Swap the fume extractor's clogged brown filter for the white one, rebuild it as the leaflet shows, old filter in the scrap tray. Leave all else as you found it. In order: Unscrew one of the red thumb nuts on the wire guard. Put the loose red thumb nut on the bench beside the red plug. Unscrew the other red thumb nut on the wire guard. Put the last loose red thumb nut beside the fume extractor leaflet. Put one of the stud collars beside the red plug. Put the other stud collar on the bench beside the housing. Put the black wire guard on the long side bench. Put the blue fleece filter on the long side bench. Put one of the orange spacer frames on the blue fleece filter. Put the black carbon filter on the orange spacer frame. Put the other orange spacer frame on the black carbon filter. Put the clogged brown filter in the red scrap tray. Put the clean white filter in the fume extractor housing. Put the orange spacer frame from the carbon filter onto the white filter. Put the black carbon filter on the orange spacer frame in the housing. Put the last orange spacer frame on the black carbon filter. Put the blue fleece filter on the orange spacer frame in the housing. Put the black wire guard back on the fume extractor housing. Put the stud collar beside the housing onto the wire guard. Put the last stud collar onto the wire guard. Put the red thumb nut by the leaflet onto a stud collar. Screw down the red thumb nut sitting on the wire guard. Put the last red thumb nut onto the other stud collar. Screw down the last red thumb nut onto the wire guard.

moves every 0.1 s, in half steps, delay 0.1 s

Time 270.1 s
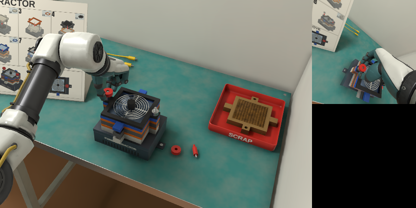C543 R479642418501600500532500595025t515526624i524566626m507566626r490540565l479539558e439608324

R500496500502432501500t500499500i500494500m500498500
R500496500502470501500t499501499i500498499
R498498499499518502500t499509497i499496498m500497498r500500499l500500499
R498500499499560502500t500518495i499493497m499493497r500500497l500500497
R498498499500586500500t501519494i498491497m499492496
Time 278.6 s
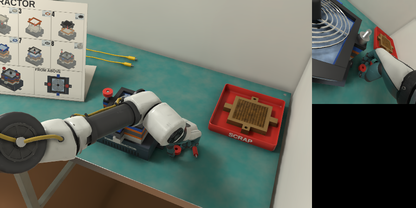C543 R528674397500600500557500582023t515527624i524564625m506566625r490540566l479539559e449600337

Rt501514497i499497499m500494499r500500497l501500497
Rt501511497m500496498
Rt500511497i499495499m500494498r500500497
Rt501512496i499493498m500493497r500500497l501500498
Rl500500498
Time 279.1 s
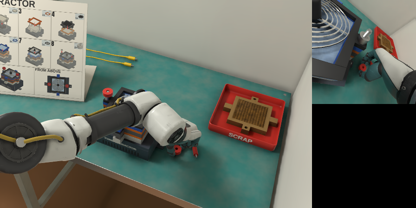C543 R528674397500600500557500582020t516530624i523564625m506565625r490540563l479539556e449600337

Rt501513496i499493498m499492497r500500497l500500498
Rt500514496r500500497l500500498
Ri499493498l500501498
R496492499m500492497r500501497l500501498
R496478499t501515496
